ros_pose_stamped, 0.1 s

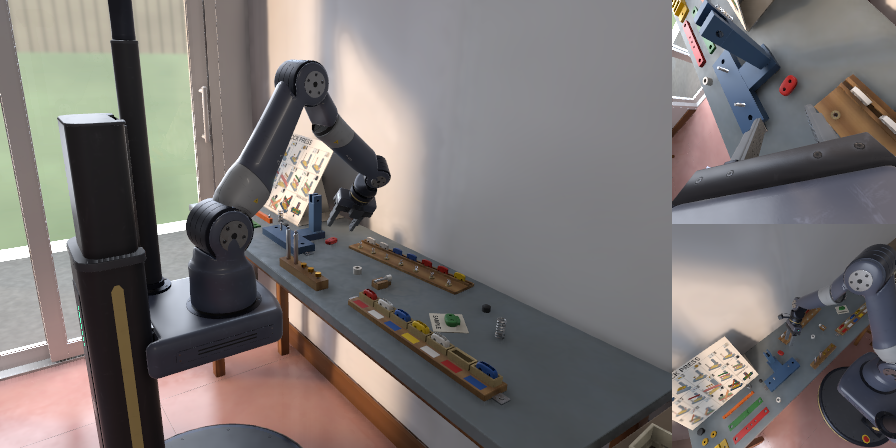R 500 192 86, -9 58 -81, 92 -27 -30, 60. Base. Camera -295 -988 570, 52 79 -32, 84 -54 2
pose: {position: {x: 0.4996, y: 0.1917, z: 0.0858}, orientation: {x: -0.787, y: -0.535, z: -0.132, w: 0.278}}
gripper: {position: 0.0597}
base: {forward: 0.0000, left: 0.0000, turn_left: 0.000}

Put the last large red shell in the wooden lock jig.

pose: {position: {x: 0.5095, y: 0.2282, z: 0.0779}, orientation: {x: -0.693, y: -0.664, z: -0.139, w: 0.243}}
base: {forward: 0.0000, left: -0.0001, turn_left: 0.000}
